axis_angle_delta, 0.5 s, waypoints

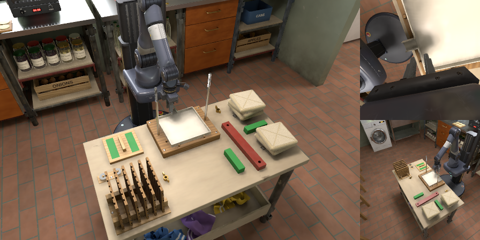R 370 1 105, -3 -1 -100, 100 -2 -3, 23. Base. Camera 1340 -431 1055, -64 33 -70, 44 90 1

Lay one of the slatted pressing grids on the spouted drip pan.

position: 0.2 0.1 -0.1; gripper: 2.3
base: -1.6 -0.8 -0.2
